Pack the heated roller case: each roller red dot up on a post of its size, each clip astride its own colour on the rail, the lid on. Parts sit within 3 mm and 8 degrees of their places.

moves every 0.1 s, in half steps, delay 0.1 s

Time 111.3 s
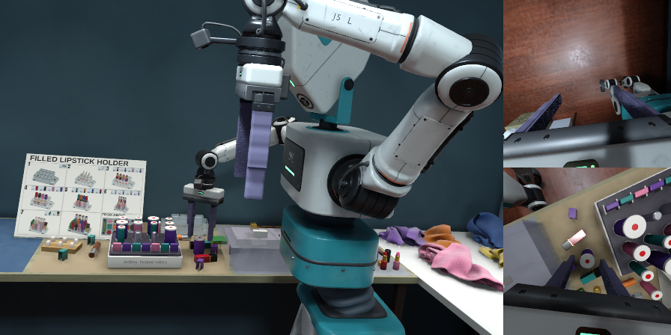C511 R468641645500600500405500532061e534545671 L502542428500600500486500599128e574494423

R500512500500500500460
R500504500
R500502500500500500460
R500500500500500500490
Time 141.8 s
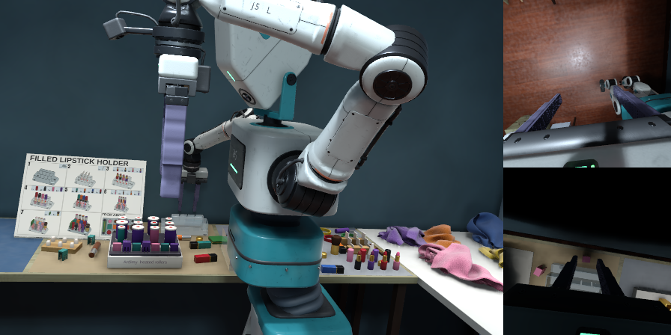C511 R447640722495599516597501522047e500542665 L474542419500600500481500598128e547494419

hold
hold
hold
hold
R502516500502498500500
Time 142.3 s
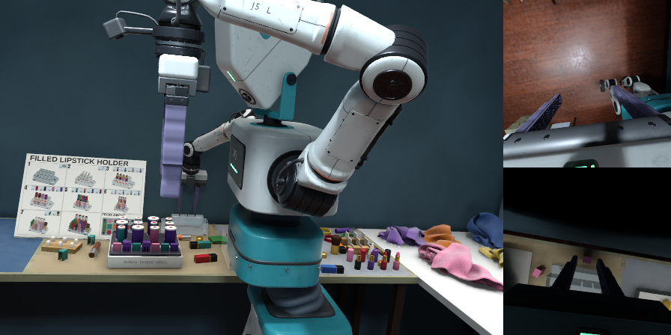C511 R446641722495599516597501522047e499542665 L474542419500600500481500598128e547494419

R502534500502498498500
R502540500
R500536502500500500460
R500524500500500500460
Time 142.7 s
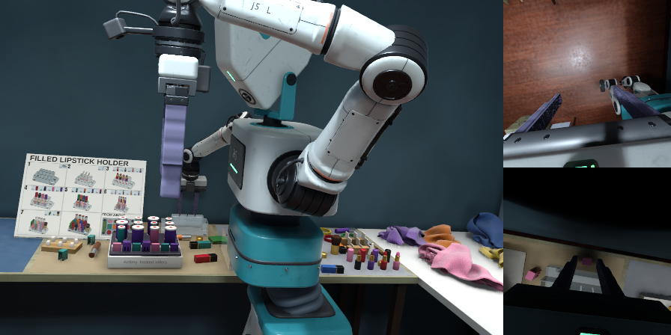C511 R447648722496598517597500523047e497545665 L474542419500600500481500598128e547494419

R500512500500500500460
R502504500500500500460
R500500500500500500476
R500500500
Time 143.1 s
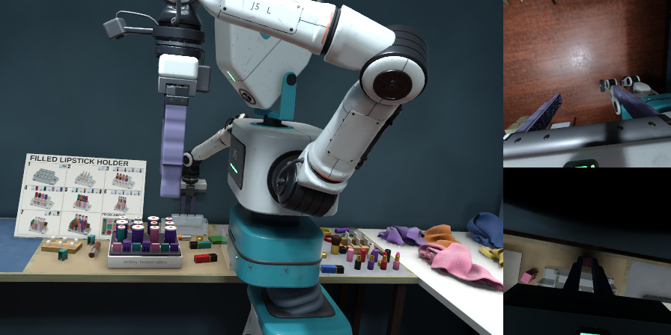C511 R447650722496599517597500523022e496547665 L474542419500600500481500598128e547494419

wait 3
R500474500
R498446498500498502500
R488420484
R477406465500498500500
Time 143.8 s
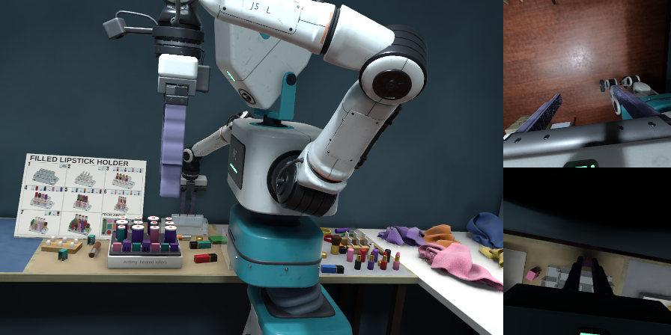C511 R446645722495598517597501524022e498543665 L474542419500600500481500598128e547494419

R461408449500496500500
R450416433498494500500
R446422424498494500500
R444428420498494500500
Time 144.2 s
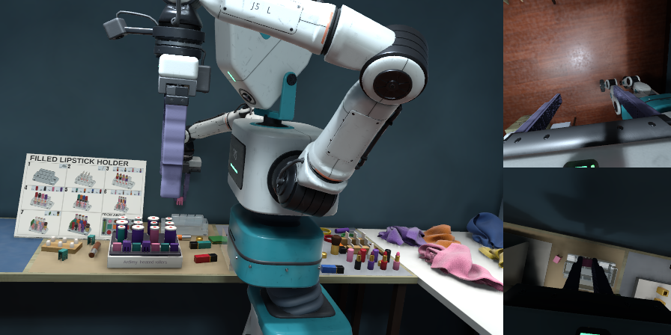C511 R438624711494598517596501527022e504534664 L474542419500600500481500598128e547494419

R445442410498494500500
R447454402498492500500
R453464395500492500500
R463474389498492500500
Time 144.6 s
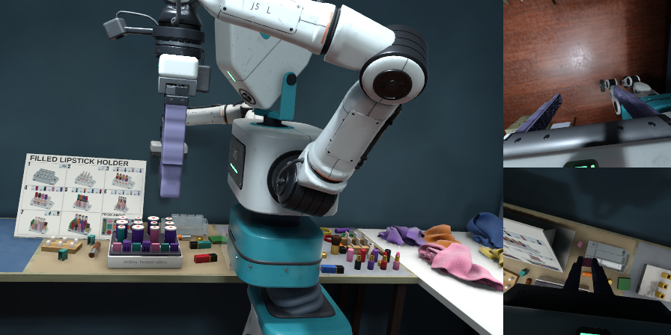C511 R427611691493598517595501532022e504533664 L474542419500600500481500598128e547494419

R473492383498492500500
R483508379498492500500
R493516380498492500500
R503520380498492500500
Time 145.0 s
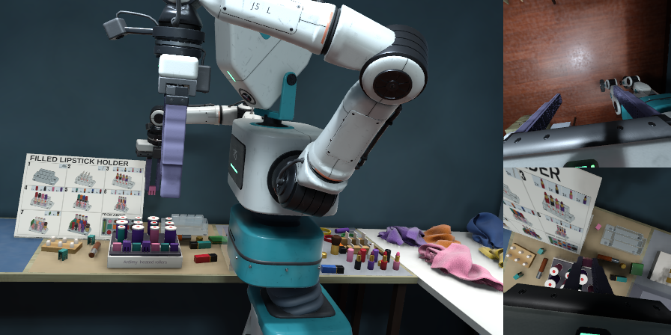C511 R420608665492598517593501537022e500536664 L474542419500600500481500598128e547494419

R513526382498492500500
R521530385498492500500
R521530399498492500500
R516528416
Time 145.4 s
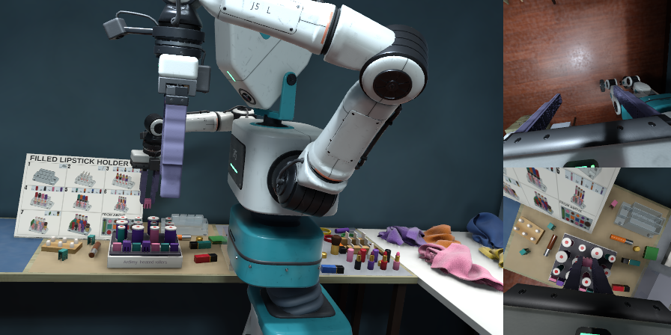C511 R423613639491598516590501543022e495541664 L474542419500600500481500598128e547494419

R512520440498496498500
R507512464
R504506484
hold
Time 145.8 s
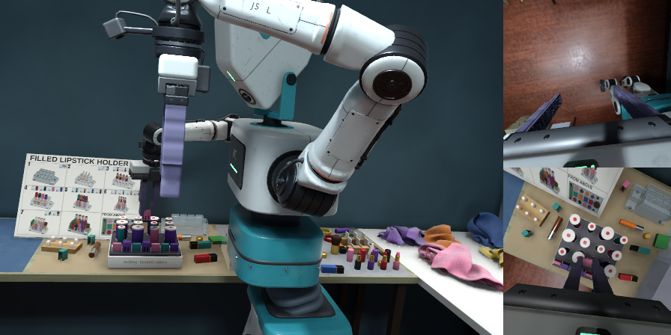C511 R426618625491598515589501546022e489548664 L474542419500600500481500598128e547494419

hold
hold
B495500501
B484500503
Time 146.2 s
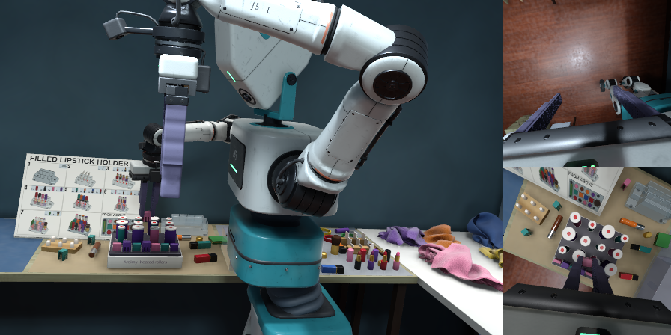C511 R426618625491599515589501546022e489549664 L474543419500600500481500598128e547494419

B474500505
B473500505
R500498500500500502500 B484500503
R496502500
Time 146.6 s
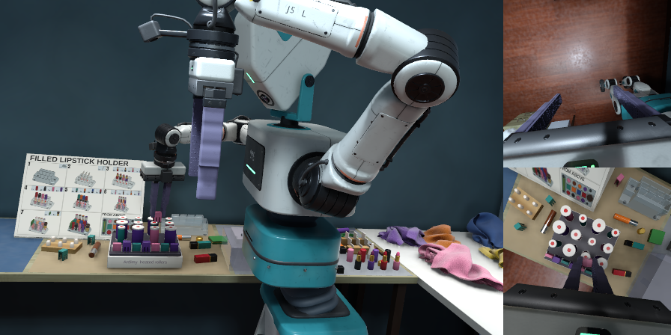C511 R436618625491598515588501547022e497549665 L487542421499600500480500598128e557494421

hold
hold
hold
hold
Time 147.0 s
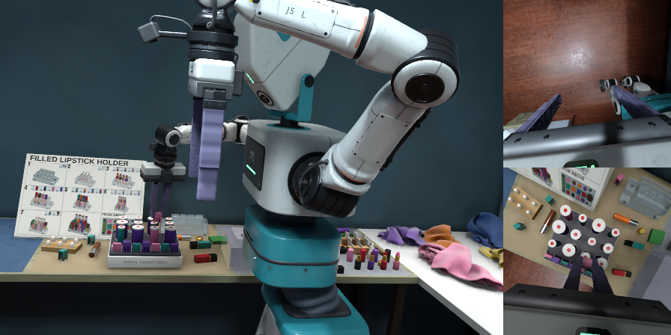C511 R435618625491598515588501547022e497548665 L486543420500600500480500598128e558494421

hold
hold
hold
R509500522500498500500
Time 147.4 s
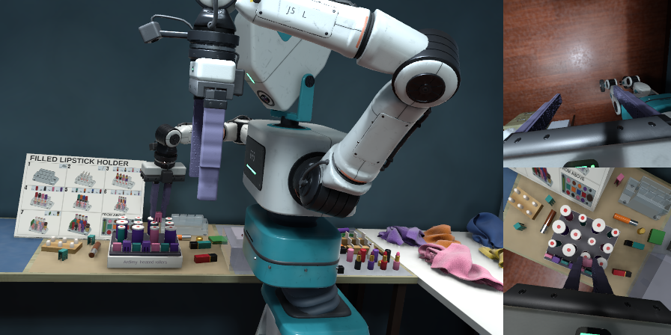C511 R435618625491598515588501547022e497548665 L486542420500600500480500598128e558494421

R519500547500494500500
R534498565500490500500
R550500577500488500500
R568510572498486500500
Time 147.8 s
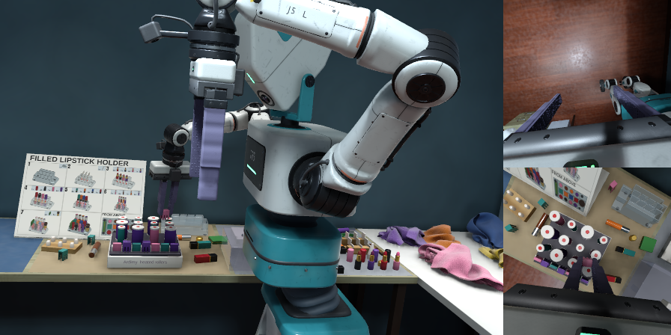C511 R441618637490598515586501552022e507536665 L486542421500600500480500598128e558494421

R580524558498486500500
R583546538500486500500
R581564520500488500500e540478485
R580574504502490500500e520490493
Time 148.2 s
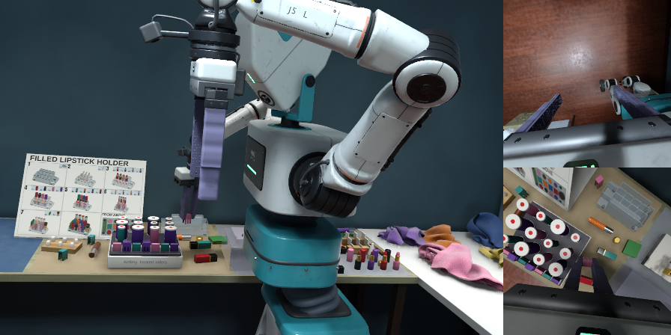C511 R458626648488598513579502561022e524518660 L486542420500600500480500598128e559494421

R576576492500490498500e502498498
R560570488500492498500
R542560489
R522544493500498500500
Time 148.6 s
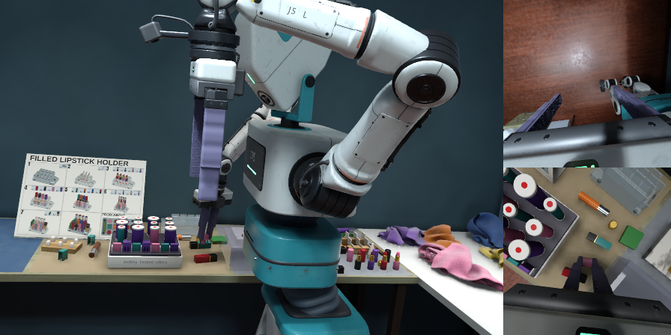C511 R473642647487598512575501566022e526518660 L486543420500600500480500598128e558494421

R508528496
R502514500
hold
R500500500
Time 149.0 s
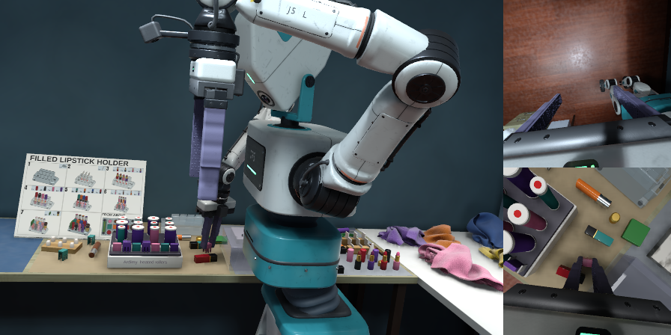C511 R475648646487598512575502566022e524522662 L486542420500600500480500598128e558494421

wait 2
R500506500500500498500
R498514502502500496500
R498514502
R500510500500500500510
R502506500500500500508
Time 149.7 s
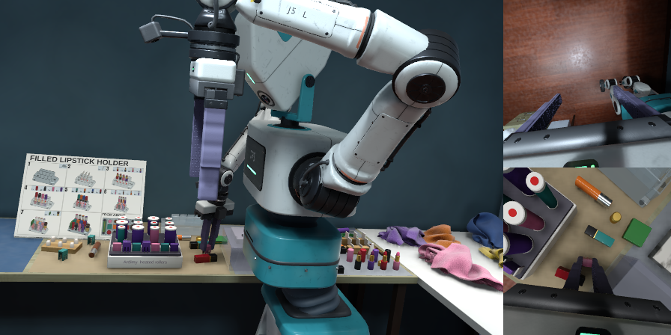C511 R474650646489599513575500566022e522524663 L486542421500600500480500598128e558494421

R500506500
hold
hold
hold
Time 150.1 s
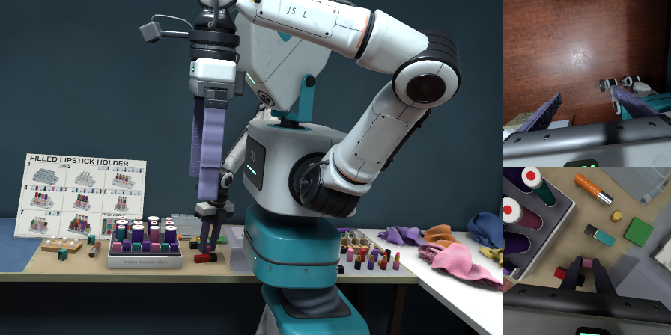C511 R475651646489599513575500566030e521525663 L486542421500600500480500598128e558494421

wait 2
R500476500498502502500
R500450500496506502500
R502436500496524500500
R502438502496544498500
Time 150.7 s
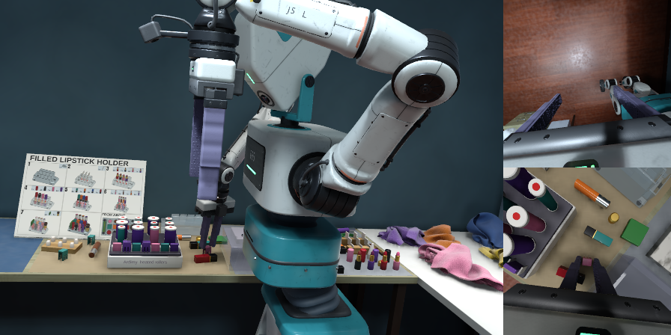C511 R475646646488599512576501565030e524521661 L486542421500600500480500598128e558494421

R502452502494556496500
R502468502492560496500e518498497
R502474500492560498500e516504498
R500478500494560498500e512502500
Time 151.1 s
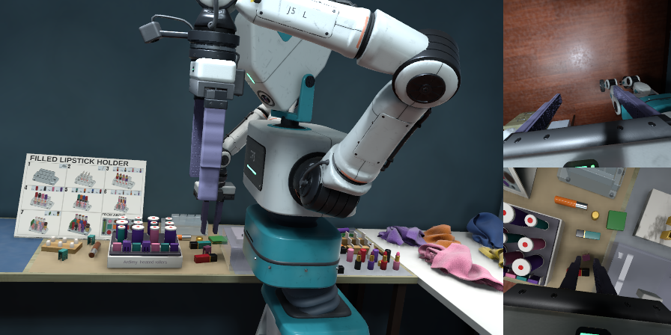C511 R475634647495599511595501530030e530516658 L486542420500600500480500598128e558494421

R502486500494560500500
R500498500492560500500
R500512500492560500500
R498526500494560502500
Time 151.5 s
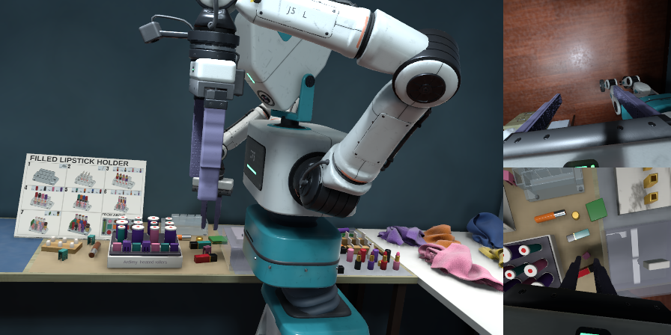C511 R475631647500600506599501483030e532516658 L486543420500600500480500598128e559494421

R500534500494560502500
R500534500494556502500
R498530498496548504500
R498524500498538504500
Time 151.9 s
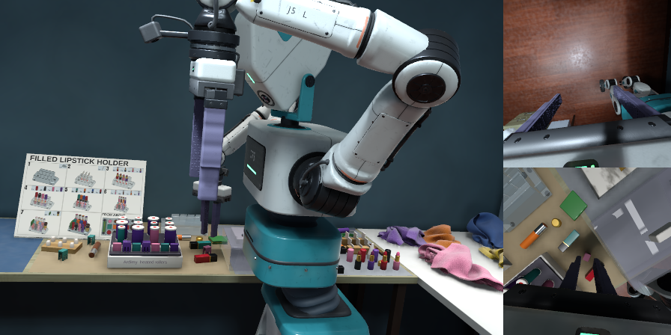C511 R475638646501600501581500441030e528520660 L486542420500600500480500598128e559494421

R498514500498524502500
R498506500498514502500
R500504500
hold
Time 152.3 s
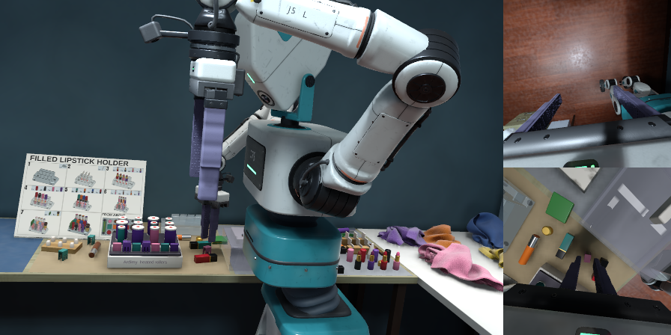C511 R475642646499600499567500426030e527521661 L486542421500600500480500598128e559494421

hold
hold
hold
R500514498502500498500
R500530498504500496500
